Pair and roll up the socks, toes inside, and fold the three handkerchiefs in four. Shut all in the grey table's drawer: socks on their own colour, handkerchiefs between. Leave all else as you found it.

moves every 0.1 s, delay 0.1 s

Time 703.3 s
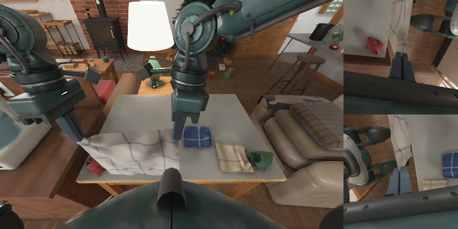C545 R503564291487596477499523597002e573478280 L444565290506597477501477403002e376521267 E500545

R500510479494500501500 L500509478494500500500
R500510484496500501500 L500510484496500500500
R500511489498500500500 L500511489498500500500
R500514493 L500514494499500500500
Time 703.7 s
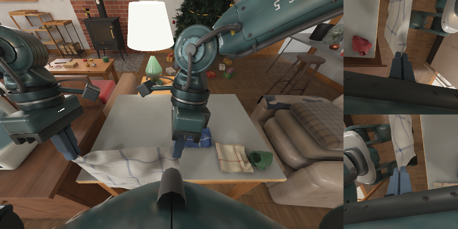C545 R503569282486594470499530595002e573479282 L444569280506595470501469405002e374524264 E500545

R500517496 L500518497e498503498
R500521498 L500522498
R500524498 L500524498
R500526498 L500525499
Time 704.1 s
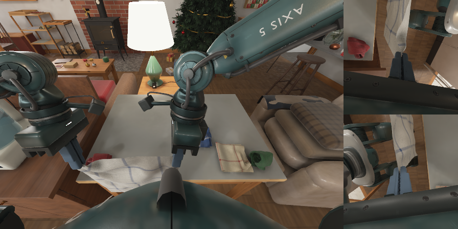C545 R503576281486594469499531595002e570481284 L444577279506595469501469405002e373525264 E500545

R500525499 L499525499
R501521500e489506508 L499522499
R501517500e491505506 L500517500
R500512504501500500500e493504504 L500512504501500500500
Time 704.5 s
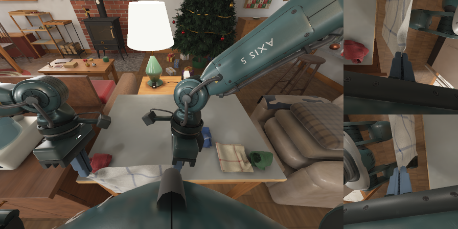C545 R503587280486594469499531595002e566484289 L444587279506595469501469405002e373529264 E500545

R500508509502500500500 L500509509502500500500
R500506516504500500500 L500506516504500500500
R500505521505500500500 L500504521506500500500
R500505523506500500500 L500505524506500500500
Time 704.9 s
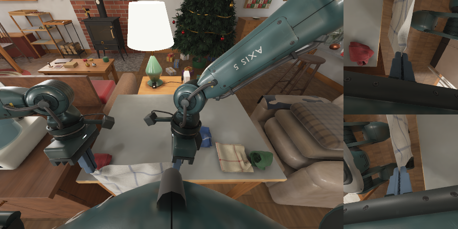C545 R503590286486595474500527596002e563485290 L444591284506596473500473404002e373530266 E500545

R500505524506500500500 L500506524506500501500
R500506524505500500500 L500506523505500501500e505496509
R500507523504500500500 L500507523504500500500
R501509523504500500500 L500508524504500500500
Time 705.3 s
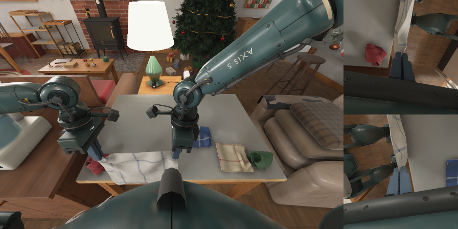C545 R503593297486597482499519598002e562487292 L444594296505598481500481402002e376529270 E500545

R501509524504500500500 L499509524504500500500
R500509525504500500500 L500509525504500500500
R500510526504500500500 L500509525504500500500
R500510526504500500500 L500510526504500500500
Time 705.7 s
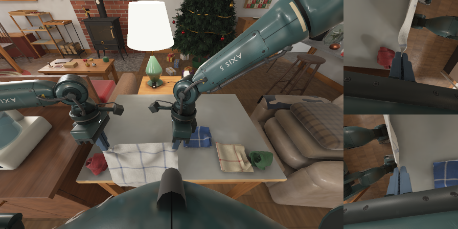C545 R503596306486598486500514599002e561490294 L444597305505599486501486401002e377530273 E500545

R500510526504500500500e502515511 L500510526504500500500
R500510526503500500500e506518512 L500511526504500500500
R500510525503500500500e507520512 L500511525504500500500
R500510524504500500500e506520511 L499510524503500500500
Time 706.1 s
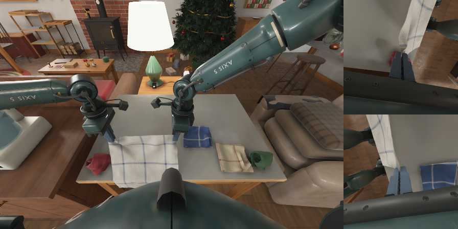C545 R503601318486599491499509600002e561497299 L444602316505600492501492400002e380531278 E500545

R500511524504500500500e506520510 L500510524503500500500
R500511524503500500500e505521510 L500510524503500500500
R500511524503500500500e505522509 L500511524503500500500
R500511524503500500500e504521508 L499511524503500500500
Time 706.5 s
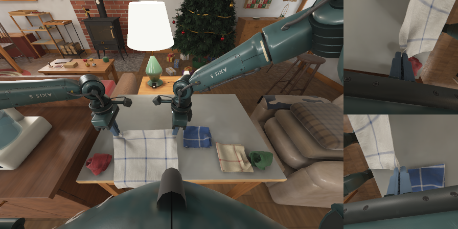C545 R503606328486599496499504600002e564506304 L444606327505600496501495400002e384533283 E500545

R500512525503500500500e503523508 L500512524504500500500
R500513525503500500500e503525508 L500513525504500500500
R500514525503500500500e501525507 L500513526503500500500
R500513525504500500500e498520505 L500513525503500500500
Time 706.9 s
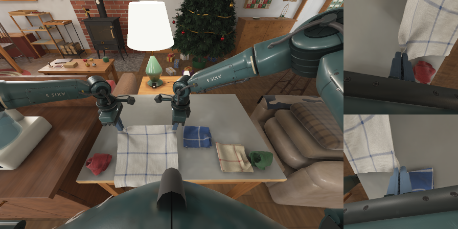C545 R503611339486599500499500600002e565516307 L444612338505600500501500400002e388535287 E500545

R500513525 L500513525503500500500
R499512523503500500500 L499512523503500500500
R500512523503500500500 L500512523503500500500
R500511521503500500500 L500511521503500500500
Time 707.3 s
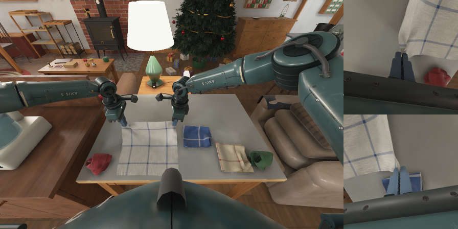C545 R503617351487599504500496600002e563527310 L444618350505600505501505400002e394539293 E500545

R500511519503500500500 L500510519
R500510518 L500509517502500500500
R500508516502500500500 L500509515502500500500
R499506512 L500507513502500500500
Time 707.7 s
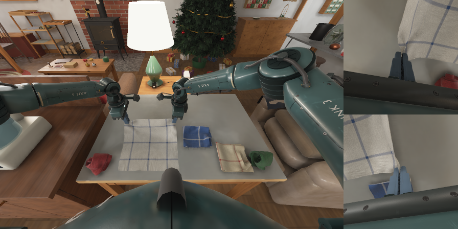C545 R502621358486599507500493600002e560531310 L444622357505600507501507400002e398542295 E500545

R500505510502500500500 L500505510502500500500
L500503505
hold
hold
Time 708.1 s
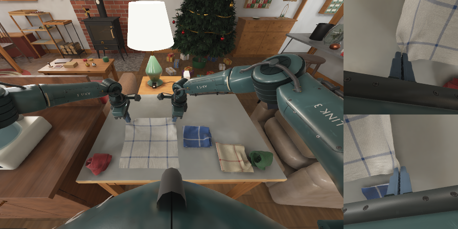C545 R502623361486599509500491600002e558535310 L444624360506599509500509400002e400544297 E500545

R500500500
R500500500 L499499500
R500497496 L500496496501500500500
R500493492501500500500 L500492492e493491496
R500489489503500500500e513490499 L500490489502500500500
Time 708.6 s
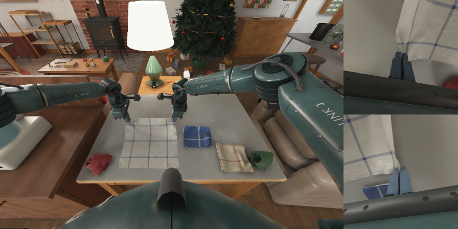C545 R502622360487599509500491600002e559534310 L444622359505599510501510400002e399543296 E500545

R501488487503500500500e515488498 L501489487503500500500
R501488486503500501500e511484498 L501489485503500500500
R501489485503500500500 L500489485503500500500
R500492484503500500500e510487497 L500491485503500500500
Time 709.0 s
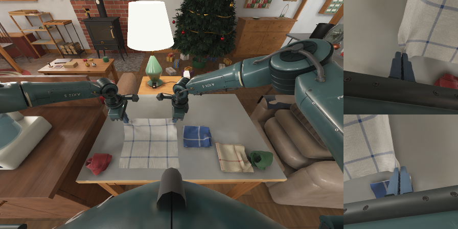C545 R503617355486598514500486599002e564528310 L444617353506599514501514401002e394539293 E500545

R500494485503500500500e511494498 L500494485503500500500
R500497485503500500500 L501497485503500500500
R501499485503500500500 L501500485503500500500
R501501484503500500500e507495498 L500500484503500500500
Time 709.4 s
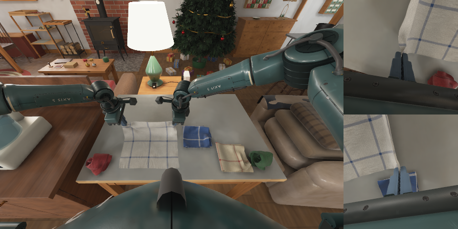C545 R503615347486597519500481598002e568522308 L444616346505598520501520402002e388537287 E500545

R500501483503500500500e508501499 L500500484503500500500
R500500483504500500500 L500501484504500500500
R500500483504500500500 L500501483504500500500
R500500483503499500500e506500499 L500500483504500500500
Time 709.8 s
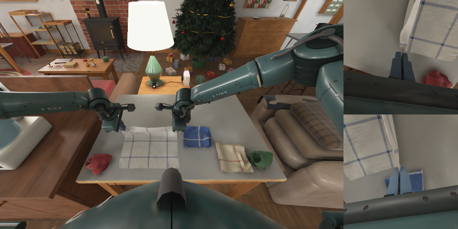C545 R503615340486596525500475597002e570521308 L444616338506597525501525403002e384537283 E500545

R501501483503499500500e508507500 L501501484504500500500
R501501485504500500500e505505500 L501501485503500500500
R501501485504501500500e503498499 L500501485503500500500
R500502485504500500500 L500503485504500500500
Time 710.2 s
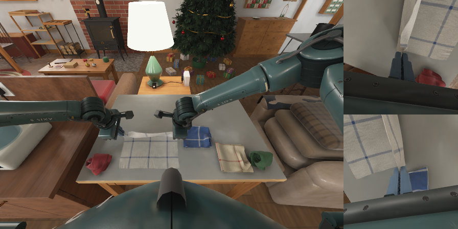C545 R503615333486594530500469595002e573522307 L444616332506595530501530405002e381538279 E500545

R500504485504500500500 L500504485504500500500
R500506485503500500500 L500506485504500501500
R500508486503500500500 L500508486504500501500
R501509486504500500500 L500509486504500500500
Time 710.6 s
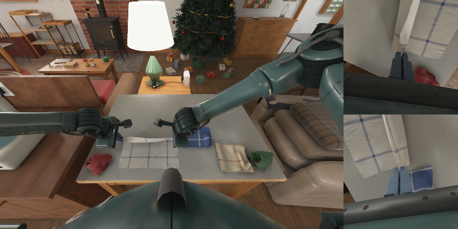C545 R504618327486593535500464593002e572523308 L444618325505593536500536407002e378540275 E500545

R501510486504500500500 L500511486504500500500
R500512486504500500500 L500512487503500500500
R500512488503500500500 L500512488503500500500
R501512489502500500500 L501511489
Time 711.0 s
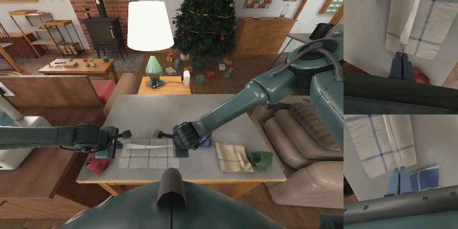C545 R504622322486590540500459591002e571527309 L444622320505591540501540409002e377542273 E500545

R501511490e496507502 L501511490501500500500
R500511491 L500511491
R500511491 L500511491
R501512492 L500512492
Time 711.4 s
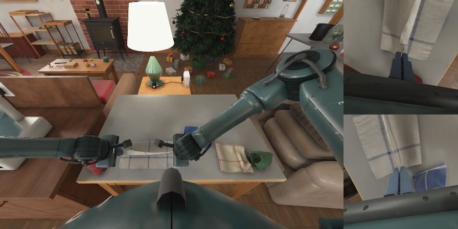C545 R504628317486590541500458591002e569533310 L445629315505591542501542409002e377547272 E500545

R501512493 L501512493
R500511493 L501512493
R500510494 L500511494
R500509495 L500509495
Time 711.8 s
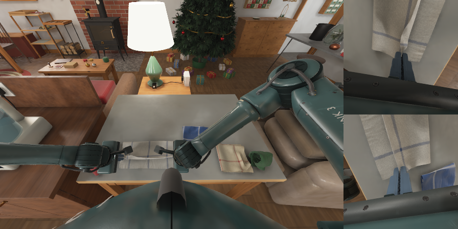C545 R504632314486590541500458591002e569537310 L445633313505591542501542409002e377549272 E500545

R500507496 L500506496
L500503498
hold
hold
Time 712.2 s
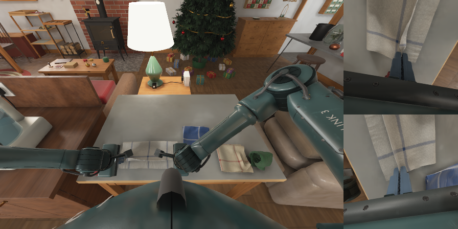C545 R504635313486590541500458591002e568540310 L445635311505591542501542409002e377551272 E500545

hold
R500500500501500500516 L500500500501500500516
hold
hold
R500500499
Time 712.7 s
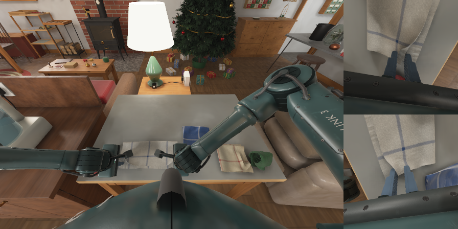C545 R504635313486590542500457590018e568540310 L445635311505590543501543410018e377551272 E500545

hold
L500500499
hold
R500500499 L500500499
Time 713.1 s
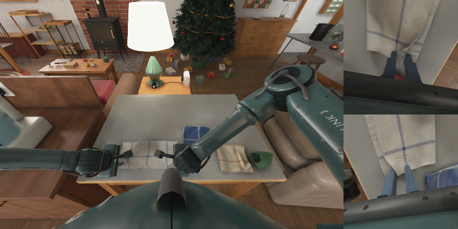C545 R504635313486590542500457590018e568540310 L445635311505590543501543410018e377551272 E500545

R500500498 L500500498
R500500496 L500500496
R500499493 L500499493e499497500
R500497491 L500497491
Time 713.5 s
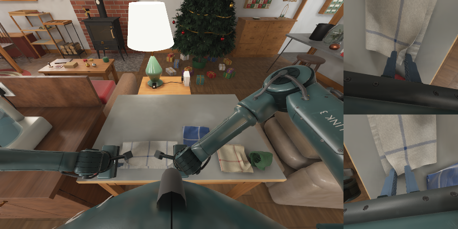C545 R504635311486590542500457591018e568540310 L445635310505590543501543410018e377551271 E500545

R500496489e496496501 L500495490
R500495490e496495501 L500495490
R500494492e499495501 L499495491
R500492494e500497500 L500493493
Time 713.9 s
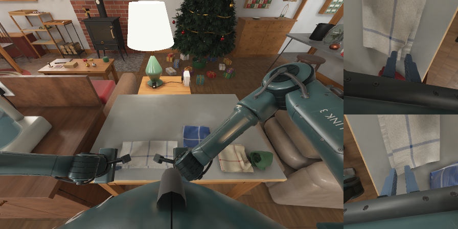C545 R504632307486590542500457590018e567538310 L445632305505590543501543410018e376549269 E500545

R500491494 L500491495
R501490496 L500490496
R500489497 L500489497
R501489499 L500489499500499500500
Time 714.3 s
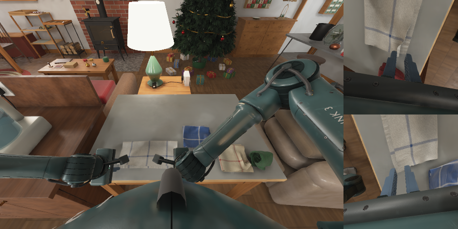C545 R504627305486590542500457590018e567536310 L445628303505590543501543410018e374548267 E500545

R503488500 L500488500500497500500
R506487502 L501487501500493500500
R509486503 L501486503500489500500
R512485503 L501486504500487500500
